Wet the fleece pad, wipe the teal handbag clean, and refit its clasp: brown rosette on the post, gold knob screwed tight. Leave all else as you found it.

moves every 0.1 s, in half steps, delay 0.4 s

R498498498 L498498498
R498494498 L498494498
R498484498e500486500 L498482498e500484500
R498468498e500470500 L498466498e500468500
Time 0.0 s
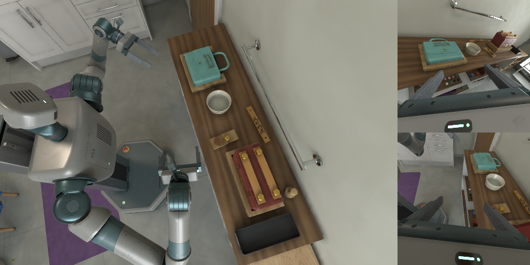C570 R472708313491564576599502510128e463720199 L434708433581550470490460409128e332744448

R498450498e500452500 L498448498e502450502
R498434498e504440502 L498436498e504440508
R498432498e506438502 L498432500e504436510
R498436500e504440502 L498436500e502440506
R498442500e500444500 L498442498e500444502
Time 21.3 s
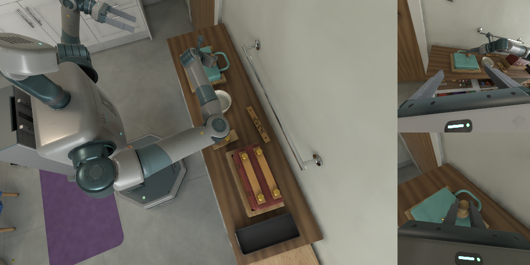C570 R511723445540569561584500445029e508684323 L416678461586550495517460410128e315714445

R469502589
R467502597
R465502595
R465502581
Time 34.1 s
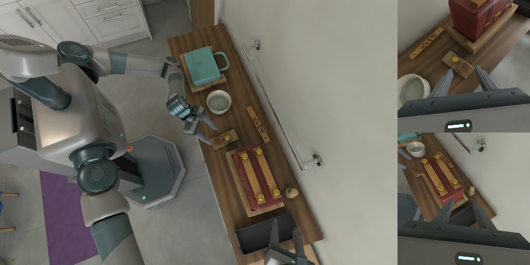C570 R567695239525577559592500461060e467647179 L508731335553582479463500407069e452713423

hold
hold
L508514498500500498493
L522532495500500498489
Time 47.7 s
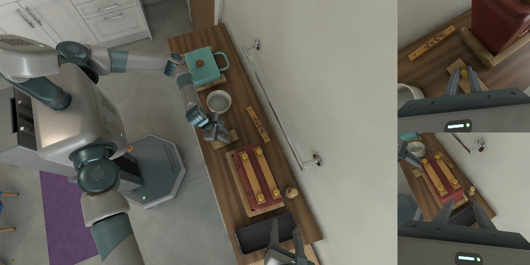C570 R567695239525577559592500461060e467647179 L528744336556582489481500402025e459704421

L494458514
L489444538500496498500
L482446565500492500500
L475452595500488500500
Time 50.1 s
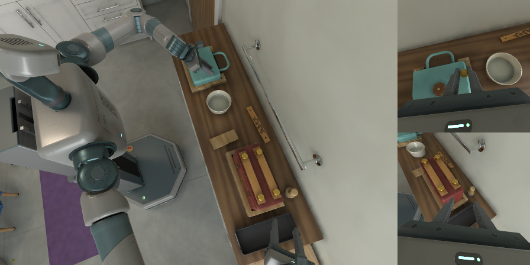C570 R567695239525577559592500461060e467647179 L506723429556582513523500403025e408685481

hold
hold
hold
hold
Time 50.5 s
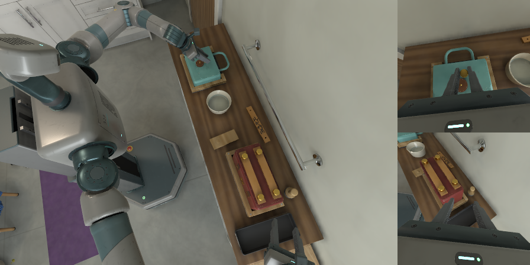C570 R567695239526577559592500461060e467647179 L502724445555582517530500405025e399682485

L488500496
L476502491
L462504489
L456504487
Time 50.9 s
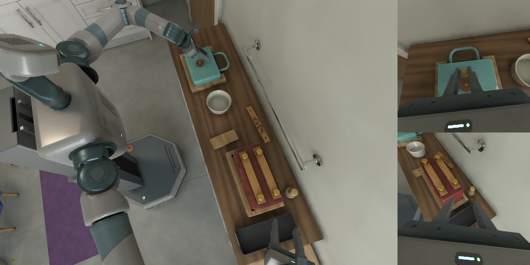C570 R567695239525577559592500461060e467647179 L502724449554582518532500405025e397681486

L460502489
L470502491
L482504495
L492506498
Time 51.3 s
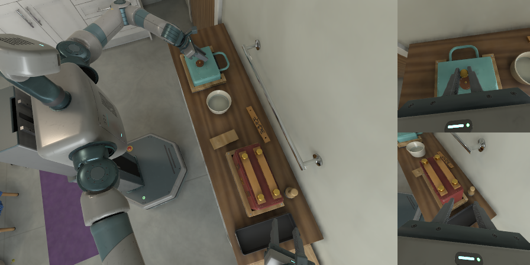C570 R567695239525577559592500461060e467647179 L498725447554582518532500405025e394681486

L496508500
L498510502
L498510502
L498508502
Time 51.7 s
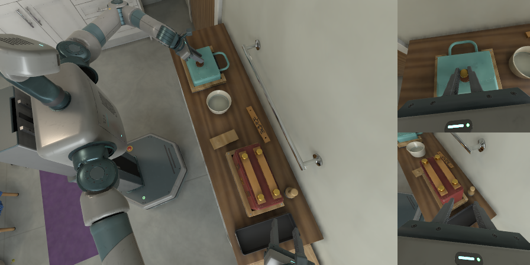C570 R567695239525577559592500461060e467647179 L494726446554582518532500405025e392681487

L496508500
hold
L498504500
hold
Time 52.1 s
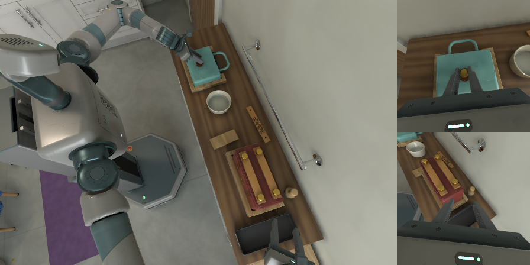C570 R567695239525577559592500461060e467647179 L494727446554582518532500405025e391682486

hold
L498500502500500500521
hold
hold
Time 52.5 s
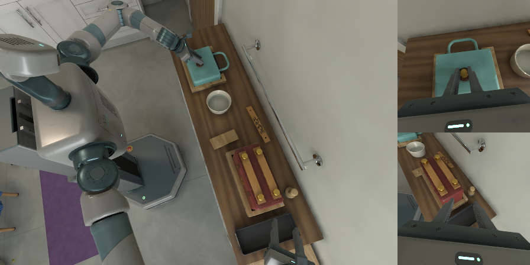C570 R567695239525577559592500461060e467647179 L494729446554582518532500405025e391683486

L498498500
L498498500498500502500
L496500500496500510500
L496502500493500520500
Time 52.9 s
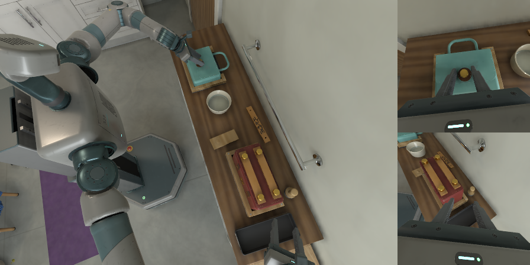C570 R567695239525577559592500461060e467647179 L494729446554582518532500405046e391683486

L494502500489500530500
L494502500487500536500
L492502500487500540500
L492502498487500542500
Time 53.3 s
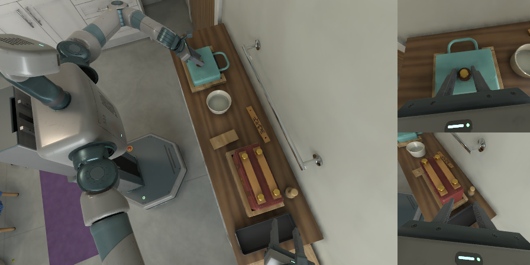C570 R567695239525577559592500461060e467647179 L494729446553583518532500405046e391682486

L492500498487500544500e568480488
L490500498485500544500
L490498498485500542500
L492498498487500536500
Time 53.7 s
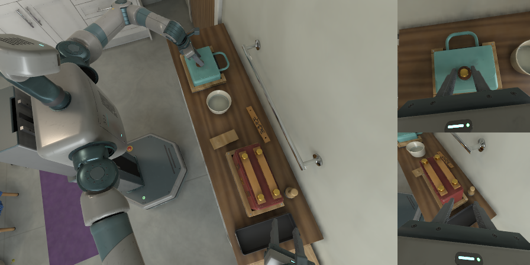C570 R567695239525577559592500461060e467647179 L493730446535593511532500405046e401680485

L494498498491500528500
L494498500493476520500
L494498500496432510500
L496498502498390504500
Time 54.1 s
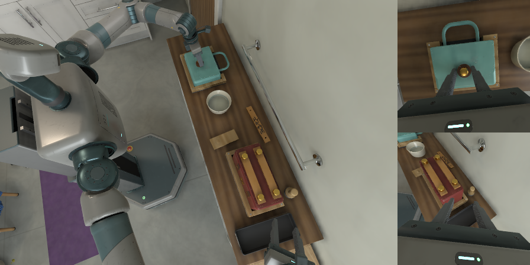C570 R567695239525577559592500461060e467647179 L492730445514599505532500405046e409678483

L498498500500364500500
L498498502500404500460e504496500
L498498502500490500460e504476506
L498500502500574500460e500468510
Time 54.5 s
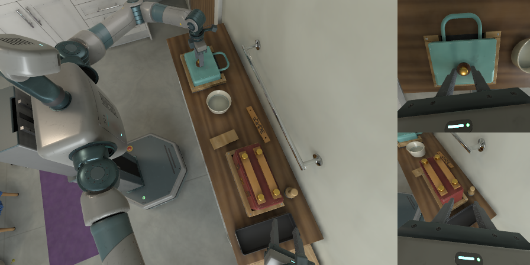C570 R567695239525577559592500461060e467647179 L491730445500600500549500413046e415678481

L498500502500624500500
L498500502500642500500
L498500500500648500500
L498500500500650500500
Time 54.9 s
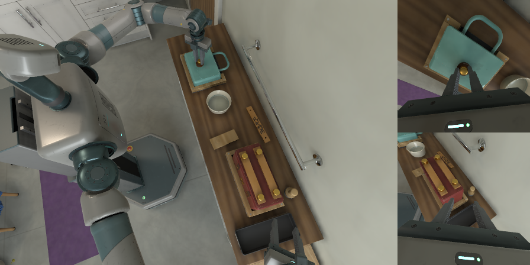C570 R567695239525577559592500461060e467647179 L491730445500600500580500440025e416676481

L498500500498650500500
L498500500498650500500
L498500500498650500500
L498500500498650500500
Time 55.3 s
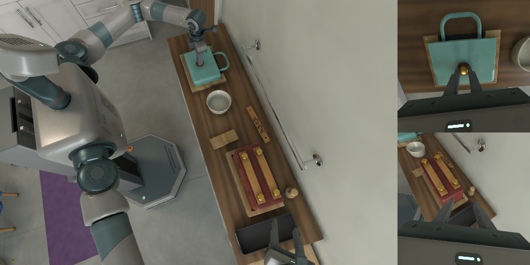C570 R567695239525577559592500461060e467647179 L491730445500600500515500401024e415673482

L498500500500650500500
L496500500500650500500
L496500500500650500500
L496502500500650500500
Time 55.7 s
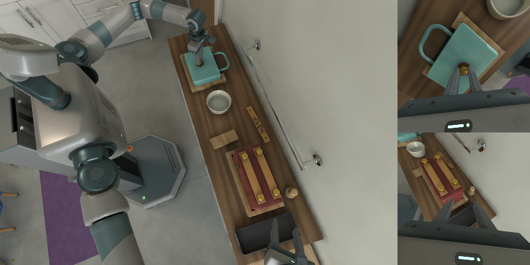C570 R567695239525577559592500461060e467647179 L491730445500600500437500423024e415671483

L496502500500650502500
L496502500500650502500
L496502500500648502500
L496502500500648500500
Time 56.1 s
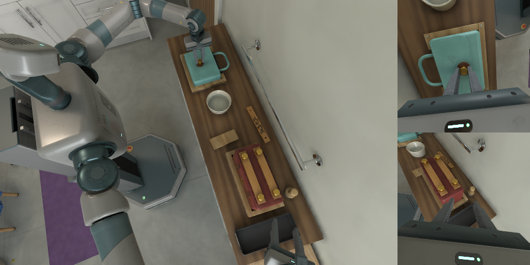C570 R567695239525577559592500461060e467647179 L491730445500600500401500485024e415669483

L496502500500650500500
L496502502500650500500e506486500
L496502502500650502500
L496502502500624502500
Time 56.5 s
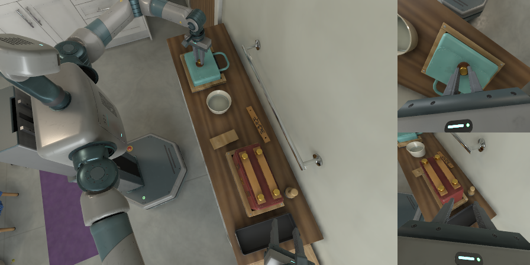C570 R567695239525577559592500461060e467647179 L492730445500600500429500570024e415667484

L496502502500580500500
L496502502500538500500
hold
hold
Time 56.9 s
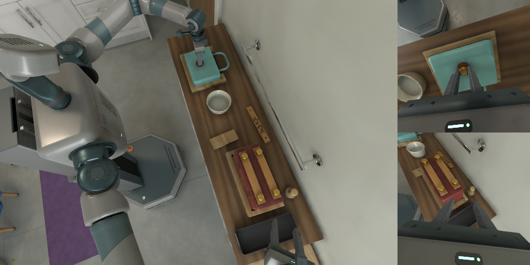C570 R567695239525577559592500461060e467647179 L492730445500600500504500600024e416665484

hold
L496502502500454500521
L496502502500410500500
L496502502500372500500
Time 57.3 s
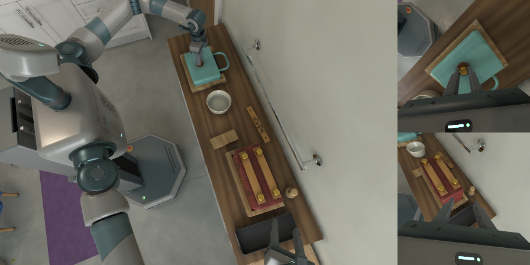C570 R567695239525577559592500461060e467647179 L492730445500600500529500596024e416664484

L498498502500360500500
L498498502500358500500
L498498502500356500500e506506496
L498498500500356500500
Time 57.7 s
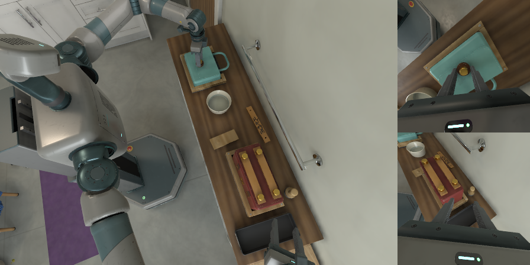C570 R567695239525577559592500461060e467647179 L491730445500600500511500599045e415665484

L498498500500356500500
L498498500500356500500
L498498500500356500500
L498498500500356500500
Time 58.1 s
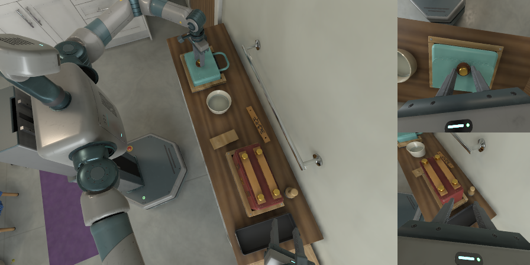C570 R567695239525577559592500461060e467647179 L491730445500600500430500572045e415667484

L498498502500356500500
L498498502500356500500
L498498502500356500500
L498500500500356500500
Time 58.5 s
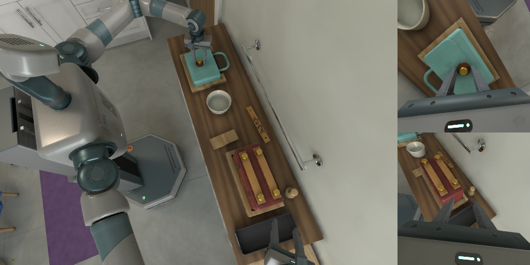C570 R567695239525577559592500461060e467647179 L491730445500600500400500510045e415668483

L496500502500356500500
L498498502500356500500
L498498502500356500500
L498498500500356500500e502510496
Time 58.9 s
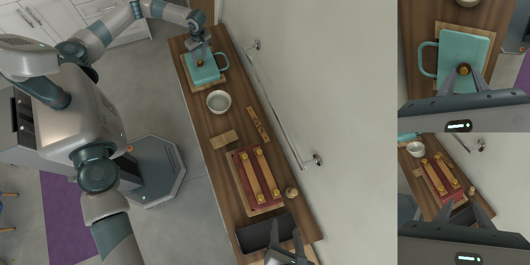C570 R567695239525577559592500461060e467647179 L491730445500600500424500435045e416671483

L498498500502356500500
L498498500502356500500
L496498500502356500500
L498500500500356500500
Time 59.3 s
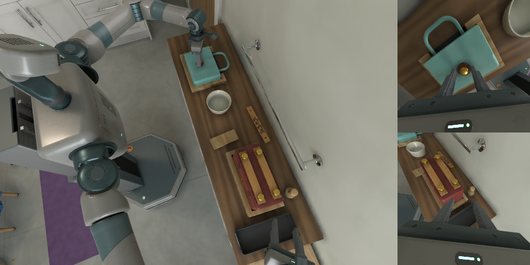C570 R567695239525577559592500461060e467647179 L491730445500600500494500400045e415674482

L498498502500356500500
L498498502500356500500
L498498500500356500500
L498498500500356500500
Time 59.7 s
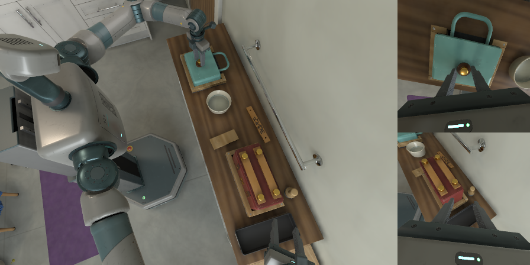C570 R567695239525577559592500461060e467647179 L491730445500600500575500434045e415676481

L496498500500370500460
L496500502500444500460e502498500
L496500502500532500466e502468510
L498500502500602500500
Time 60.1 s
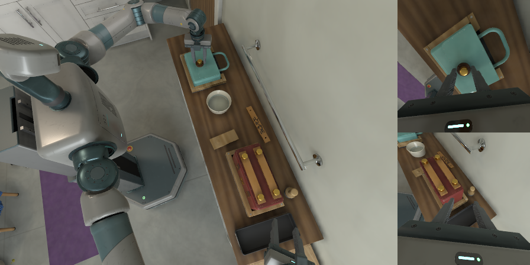C570 R567695239525577559592500461060e467647179 L491730445500600500600500498045e416679480

L498500502500632500500
L498500502500642500500
L498500502500644500500
L498500502500646500500
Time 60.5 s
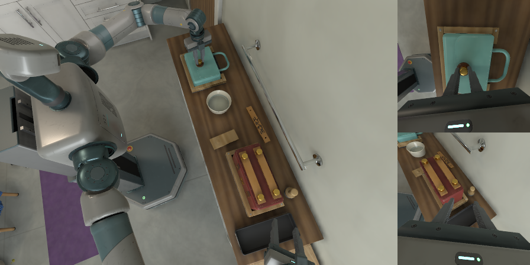C570 R567695239525577559592500461060e467647179 L491730445500600500595500533024e415677481

L498500502500646500500
L498500502500646500500
L496500502500644500500e502480504
L496500502500644500500
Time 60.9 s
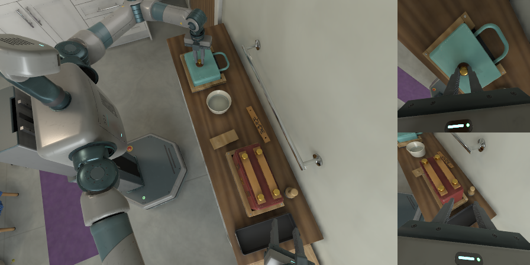C570 R567695239525577559592500461060e467647179 L491730445500600500590500457024e415674482

L496502502500644500500
L496502502500646500500
L496502502498646500500
L496502502498646500500
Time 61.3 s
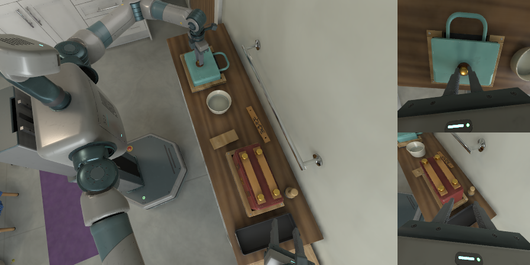C570 R567695239525577559592500461060e467647179 L491730445500600500531500405024e416671483

L498502502498646500500
L498502502498646500500
L498502502498644500500
L498502502500644500500
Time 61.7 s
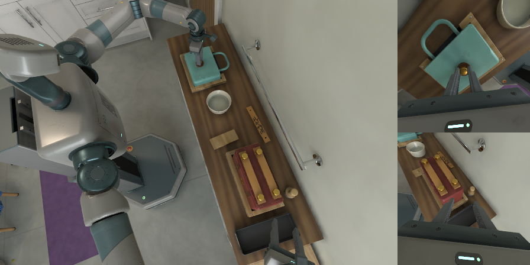C570 R567695239525577559592500461060e467647179 L491730445500600500452500412024e415669483

L498502502500644500500
L498502502500646500500
L498502502500646500500e504482502
L498502502500646500500
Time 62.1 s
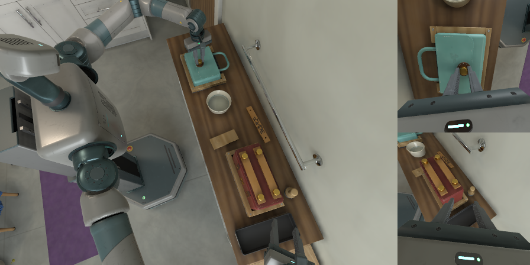C570 R567695239525577559592500461060e467647179 L491730445500600500403500474024e415667484

L498502502500646500500
L498502502500646500500
L498504502500644500500
L498504502500644500500
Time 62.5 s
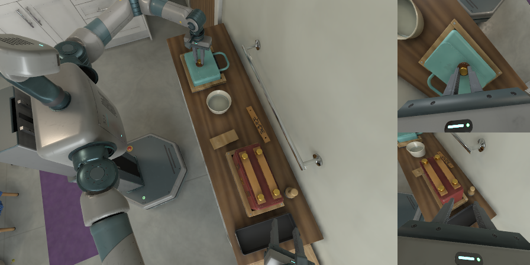C570 R567695239525577559592500461060e467647179 L491730445500600500410500543024e415666484

L498504502500638500500
L498504502500600500500
L498504502500558500500
hold
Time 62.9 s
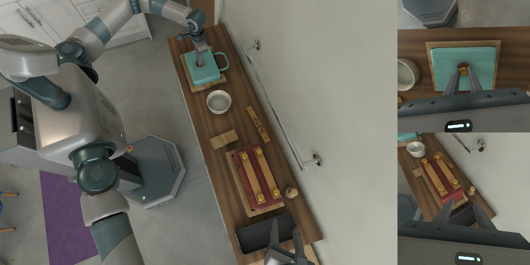C570 R567695239525577559592500461060e467647179 L491730445500600500479500598024e416663484

hold
hold
hold
L498504500500454500521
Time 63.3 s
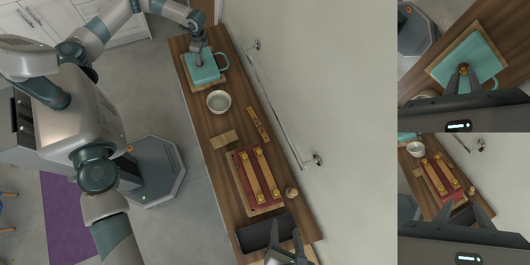C570 R567695239525577559592500461060e467647179 L491730445500600500530500595024e416663484

L498502500500408500500
L498502500500370500500
L498502500500358500500
L498502502500354500500e502508498
